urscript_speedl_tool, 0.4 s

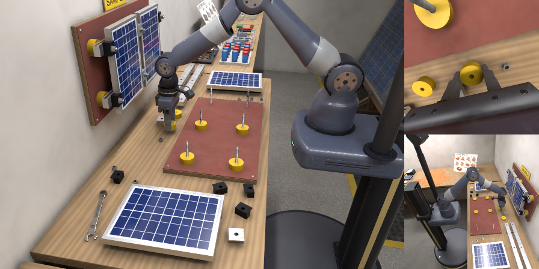R -112 574 1017, 0 100 0, -19 0 -98, 43. Base. Camera 604, 0 52 86, 100 -1 0

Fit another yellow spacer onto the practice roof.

speedl(in_tool([0.089, -0.186, -0.127, 0.00, 0.00, 0.00]), a=5)
rq_move(174)
set_base([0.000, 0.000, 0.000])
